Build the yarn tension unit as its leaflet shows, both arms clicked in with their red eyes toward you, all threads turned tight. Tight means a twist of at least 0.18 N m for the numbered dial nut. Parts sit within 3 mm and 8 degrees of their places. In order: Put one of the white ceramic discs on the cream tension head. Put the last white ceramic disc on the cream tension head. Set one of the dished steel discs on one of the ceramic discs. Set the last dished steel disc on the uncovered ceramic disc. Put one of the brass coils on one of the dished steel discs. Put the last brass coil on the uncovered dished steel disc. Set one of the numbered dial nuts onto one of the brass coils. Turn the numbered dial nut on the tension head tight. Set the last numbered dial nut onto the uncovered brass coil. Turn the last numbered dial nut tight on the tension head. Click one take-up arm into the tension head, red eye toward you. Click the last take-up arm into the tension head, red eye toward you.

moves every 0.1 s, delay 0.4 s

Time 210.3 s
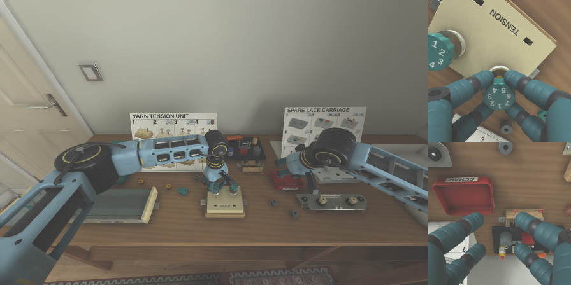C540 R563604330500591542400500500030t519477631i519523631m481523631r481477631e619567256 L499626330500600500416500445009t519512631i519486631m481486630r481513631e429564299 E500540

Li500501499m500501499r500498499
L500501500499495499500t500501499i500499500m500499500r500501499
L500501500499476499500t500503500i500497500m500497500r500503500
L500501500500456500500t500505500i500495500m500495500r500505500
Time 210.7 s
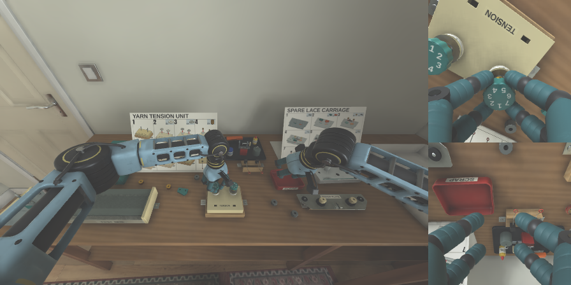C540 R563604330500591542400500500030t519477631i519523631m481523631r481477631e619567256 L499626330500600500416500446010t519512631i519486631m481486631r481514632e429564299 E500540

L499501499500440500500t500507500i500494500m500494500r500507500
L499501499500434500500i500496500m500497500r500506499
L498501499500431500500t500503500r500503500
L498500499500431500500
L499500499500430500500r500499500
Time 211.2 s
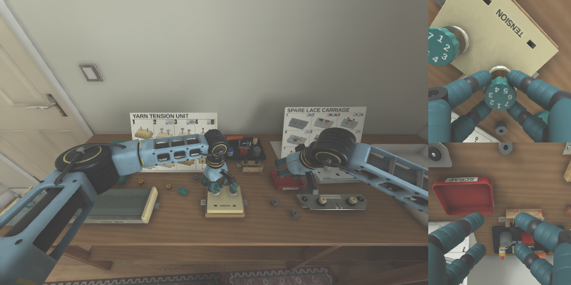C540 R563605330500591542400500500030t519477631i519523631m481523631r481477631e619567256 L499626330500600500445500417020t519518631i519481631m481481631r481518631e429565298 E500540

L499500499501431500500r500499500
L500501499501431500500
L499501499501431500500
L499501499500431500500
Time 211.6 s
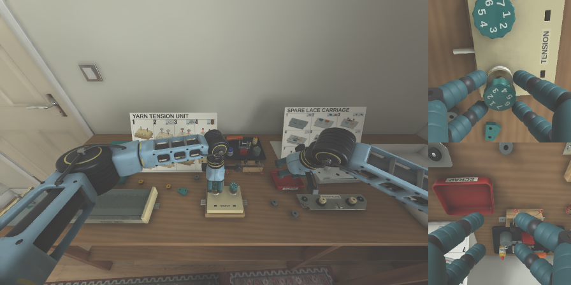C540 R563604330500591542400500500030t519477631i519523631m481523631r481477631e619567256 L499626330500600500514500401025t519521631i519480631m481480631r481521631e429565298 E500540

L499501499500431500500
L499501499500431500500
L499501499500430500500
L499500499500430500500
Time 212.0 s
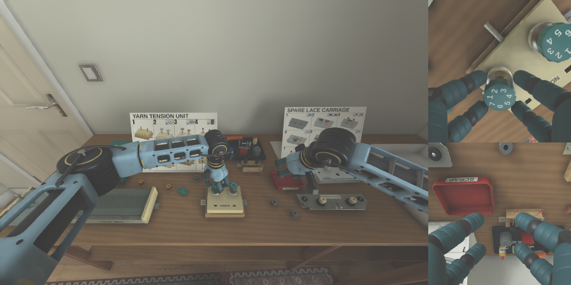C540 R563604330500591542400500500030t519477631i519523631m481523631r481477631e619567256 L499626330500600501582500443025t519521631i519479631m481480631r481521631e429566298 E500540

L499501499500431500500
L499501499500431500500
L499501499500431500500
L499500499500431500500
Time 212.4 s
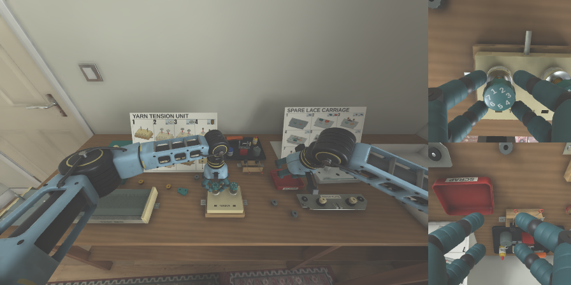C540 R563604330500591542400500500030t519477631i519523631m481523631r481477631e619567256 L499626330500600500597500522025t519521631i519479631m481480631r481521631e429568298 E500540

L499501499500431500500
L499501499500431500500
L499501499500431500500
L500500499500431500500
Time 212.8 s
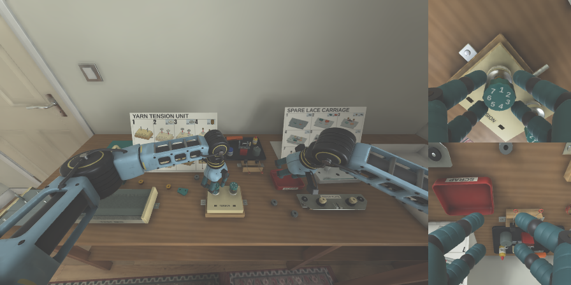C540 R563604330500591542400500500030t519477631i519523631m481523631r481477631e619567256 L499626330500600500540500592025t519521631i519479631m481480631r481521631e429569298 E500540

L499501499500431500500
L499501499500430500500
L499501499500430500500
L499501499500431500500
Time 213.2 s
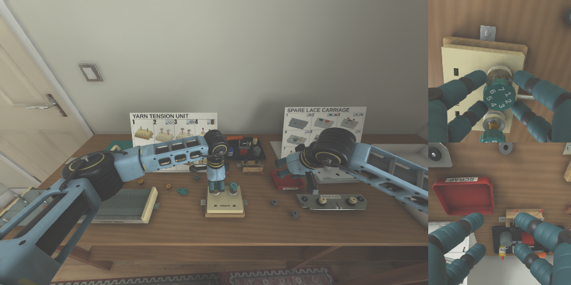C540 R563604330500591542400500500030t519477631i519523631m481523631r481477631e619567256 L499626330500600500460500592025t519521631i519479631m481480631r481521631e429571298 E500540

L499501499500435500500
L499501499500454500500
L499500499500476500500
L499500499
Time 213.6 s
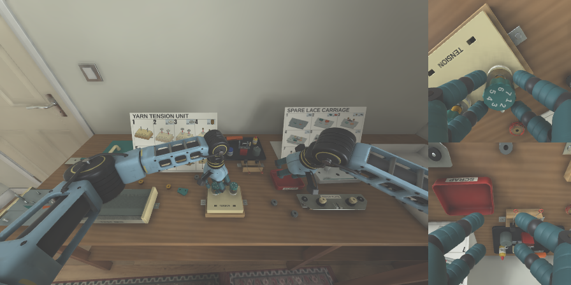C540 R563604330500591542400500500030t519477631i519523631m481523631r481477631e619567256 L499627330500600500409500541025t519521631i519479631m481480631r481521631e429573297 E500540

hold
hold
L499501499500501499500t500495500i500504500m500504500r500495500
L499501499500502499500
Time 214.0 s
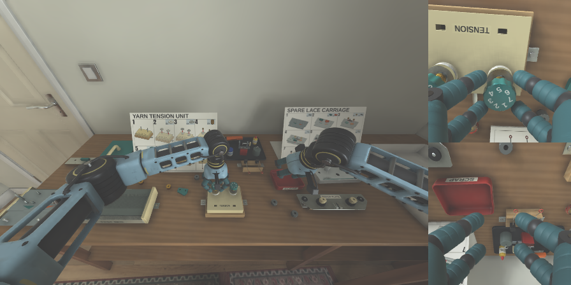C540 R563604330500591542400500500030t519477631i519523631m481523631r481477631e619567256 L499627330500600500400500492025t519521631i519479631m481480631r481521631e430574297 E500540

L499501499500503499500t500495500i500504500m500504500r500495500
L499500499500503500500t500495500i500504500m500504500r500495500
L499500499500503500500t500495500i500504500m500504500r500495500
L499500499500507500500t500495500i500504500m500504500r500495500
L500501499501522500500t500499499i500501499m500501499r500498499
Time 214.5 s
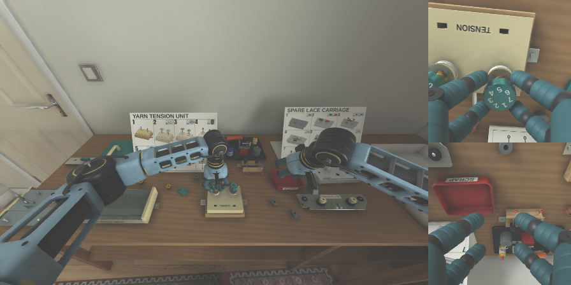C540 R563604330500591542400500500030t519477631i519523631m481523631r481477631e619567256 L499627330500600500400500493018t519517631i519482631m481483631r481517631e429574297 E500540

L500501499501540500500t500496498i500506498m500506498r500493497
L500501499500556500500t500495498i500509497m500508497r500490496
L499501499500564500500i500508497
L499500499500568500500
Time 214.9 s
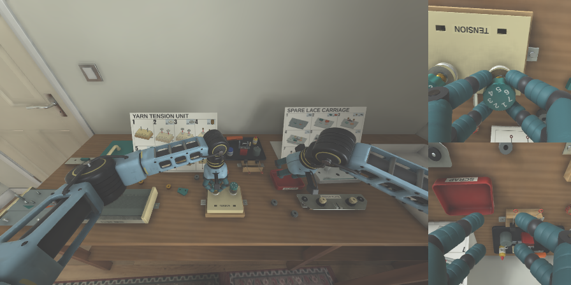C540 R563604330500591542400500500030t519477631i519523631m481523631r481477631e620567256 L499626330500600499400500499012t519513632i519485631m481486631r481514632e429574297 E500540

L499500499500569500500t499496498m500505498
L499500499500569500500
L499500499500569500500
L499500499500569500500
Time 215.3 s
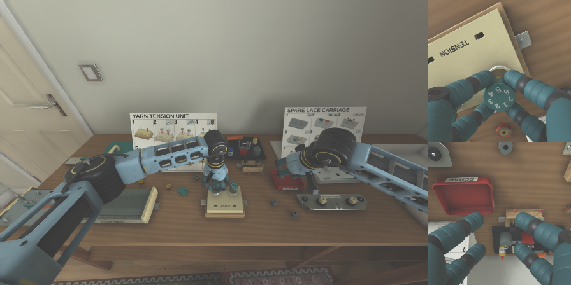C540 R563605330500591542400500500030t519477631i519523631m481523631r481477631e619567256 L499627330500600500420500560010t519512631i519486631m481487630r481513631e429572297 E500540

L499500499500570500500
L499500499500570500500
L499500498500569499500
L499500498501569500500
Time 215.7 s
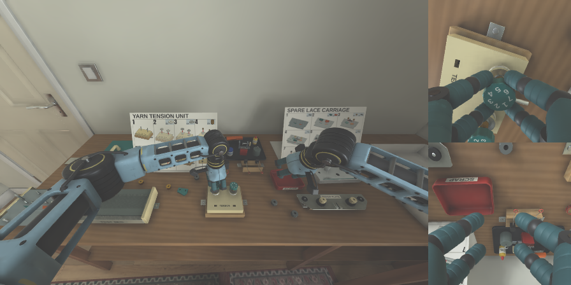C540 R563604330500591542400500500030t519477631i519523631m481523631r481477631e619567256 L499627330500600499490501599010t519512630i519486631m481487630r481513631e429570298 E500540

L499500499501569500500
L499500499500569500500
L499500499500569500500
L499500499500569500500
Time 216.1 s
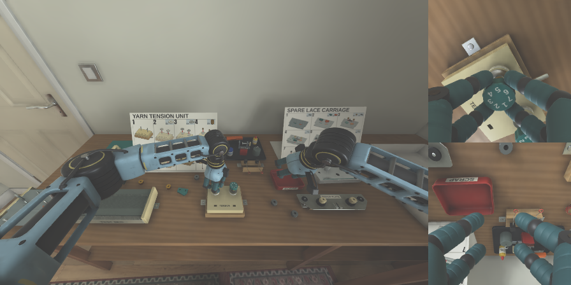C540 R563604330500591542400500500030t519477631i519523631m481523631r481477631e619567256 L499627330499600499566501575010t519512630i519486631m481487630r481513631e429568298 E500540

L499500499500570499500
L499500499500570499500
L499500499500569500500
L499500499500569500500
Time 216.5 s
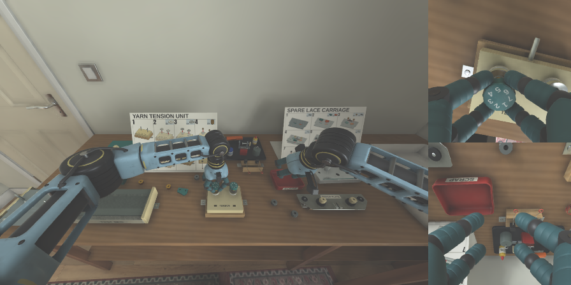C540 R563604330500591542400500500030t519477631i519523631m481523631r481477631e619567256 L499627330499600500600501491010t519512630i519486631m481487630r481513631e429567298 E500540

L499500499500569500500
L499500499500569499500
L499500499500569499500
L499500499500569500500
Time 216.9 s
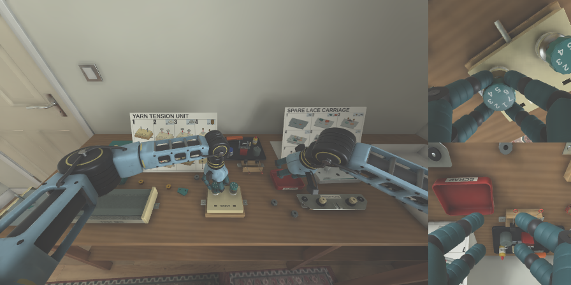C540 R563604330500591542400500500030t519477631i519523631m481523631r481477631e619567256 L499627330499600500569501427010t519512630i519486631m481487630r481513631e429566298 E500540

L499500499500569500500
L500500499500569500500
L500500499500566500500
L500500499500547500500
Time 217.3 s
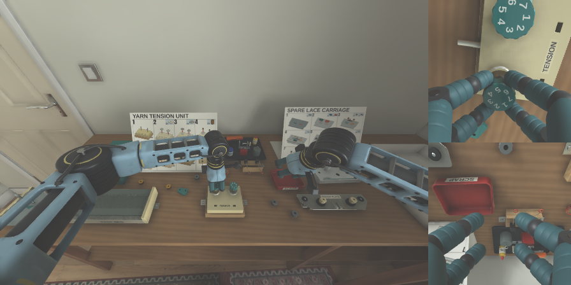C540 R563604330500591542400500500030t519477631i519523631m481523631r481477631e620567256 L499627330500600500493500400010t519512630i519486631m481487630r481513631e429565298 E500540

hold
hold
hold
hold
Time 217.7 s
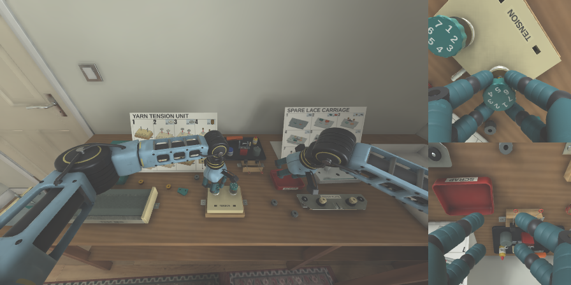C540 R564604330500591542400500500030t519477631i519523631m481523631r481477631e620567256 L499627330500600500424500435010t519512630i519486631m481487630r481513631e429564298 E500540

L500500499500499500500t500497499i500506498m500504498r500494497
L500500499500495500500t500499499i500502499m500501499r500498499
L500500499500476500500t500501500i500499500m500499500r500501500
L499500499500456500500t500503500i500496500m500497500r500503500
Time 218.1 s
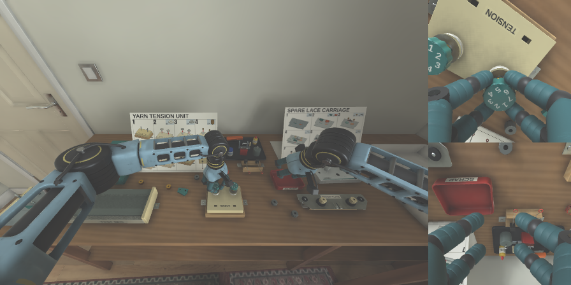C540 R564604330500591542400500500030t519477631i519523631m481523631r481477631e620567256 L499627330500600500416500446010t519512630i519486631m481487630r481513631e429564298 E500540

L499500498500440500500t500504500i500494500m500495500r500505500
L499500498500433500500t500506500i500494500m500493500r500507500
L499501499500431500500i500497500r500507499
L499501499500431500500m500498501r500503500
L499501499501431500500
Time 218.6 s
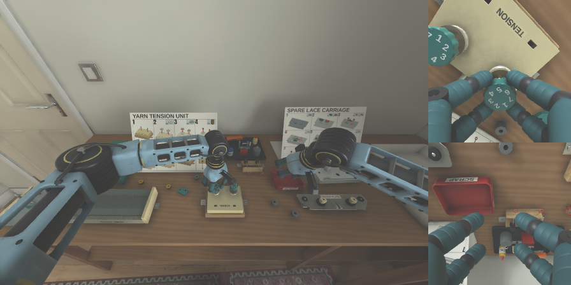C540 R564604330500591542400500500030t519477631i519523631m481523631r481477631e620567256 L499627330500600500438500422015t519515631i519484631m481484631r481515631e429564298 E500540

L499500499501431500500r500499500
L499500499501431500500
L499501499500431500500
L499501499500431500500
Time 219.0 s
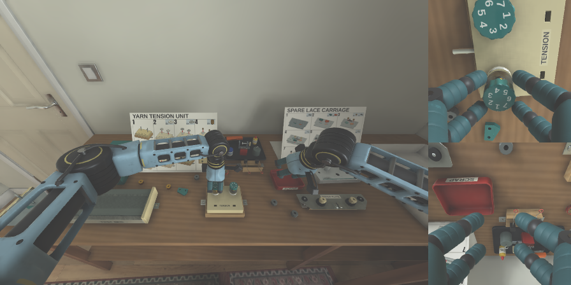C540 R563605330500591542400500500030t519477631i519523631m481523631r481477631e619567256 L499627330500600500514500401025t519520631i519480631m481479631r481522631e429565298 E500540

L499501499500431500500
L499500499500431500500
L499500499500430500500
L499500499501430500500
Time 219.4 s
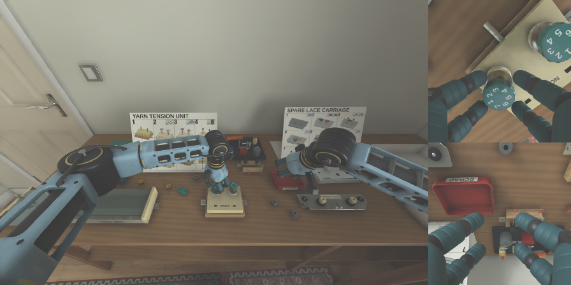C540 R563604330500591542400500500030t519477631i519523631m481523631r481477631e619567256 L499627330499600500583500444025t519521631i519480631m481480631r481521631e429566298 E500540

L499501499501431500500
L499501499500431500500
L499501499500431500500
L499501499500431500500
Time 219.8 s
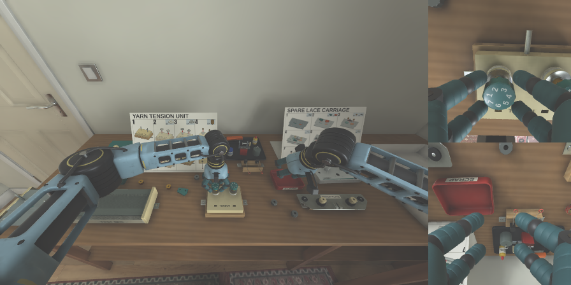C540 R563604330500591542400500500030t519477631i519523631m481523631r481477631e619567256 L499627330500600499597501523025t519521631i519480631m481480631r481521631e429568298 E500540

L499501499500431500500
L499501499500431500500
L499500499500431500500
L499500499500431500500
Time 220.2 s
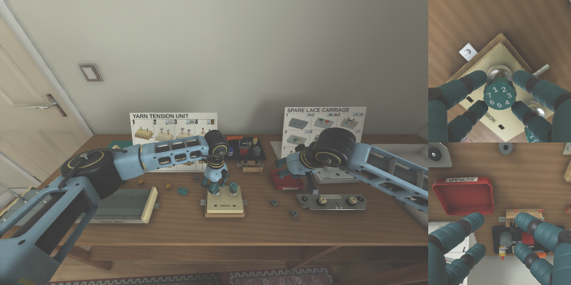C540 R563604330500591542400500500030t519477631i519523631m481523631r481477631e619567256 L499627330500600500540500592025t519521631i519480631m481480631r481521631e429569298 E500540

L499500499500431500500
L499501499500431500500
L499501499500431500500
L499501499500431500500
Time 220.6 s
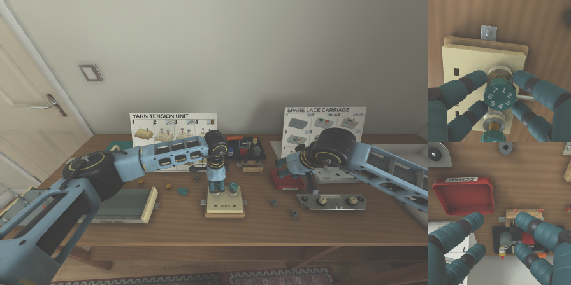C540 R563604330500591542400500500030t519477631i519523631m481523631r481477631e619567256 L499627330500600500459500591025t519521631i519480631m481480631r481521631e429571298 E500540

L499501499500434500500
L499500499500453499500
hold
hold
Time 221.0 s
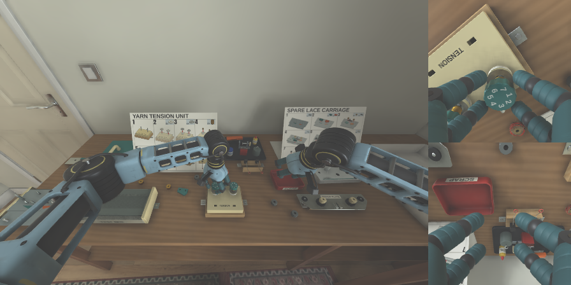C540 R563604330500591542400500500030t519477631i519523631m481523631r481477631e619567256 L499627330500600500409500541025t519521631i519480631m481480631r481521631e429573297 E500540

L499501499500499500500
hold
Lt500496500i500504500m500506499r500495500
L499501500501501500500
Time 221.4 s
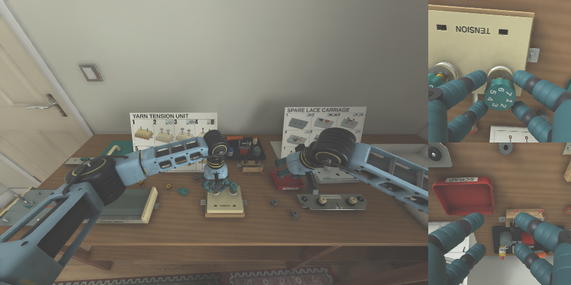C540 R563604330500591542400500500030t519477631i519523631m481523631r481477631e619567256 L499627330501600500400501491025t519521631i519480631m481480631r481521631e429574297 E500540

L499500500501502501500t500496500
L499500500501503501500t500496500i500504500m500505500r500495500
L499500499500504501500t500496500i500504500
L499501499500504500500t500496500m500504500r500495500
L499501499500506500500t499499499i500502499m500502499r500497499
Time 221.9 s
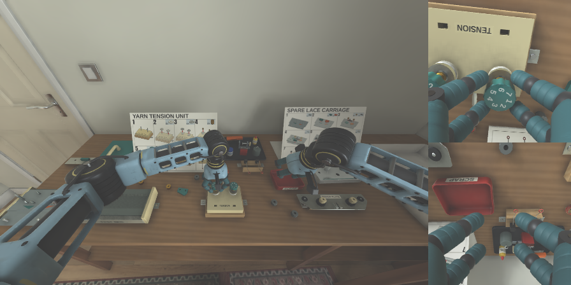C540 R563604330500591542400500500030t519477631i519523631m481523631r481477631e619567256 L499627330500600500400500492018t519517631i519483631m481484631r481517631e429574297 E500540

L499501499500520500500t499496498i500507497m500507497r500493497
L499501499500537500500t500494497i500512495m500512495r500489495
L499501499500552500500t500493497i500512495m500512495r500489495
L499500499500560500500
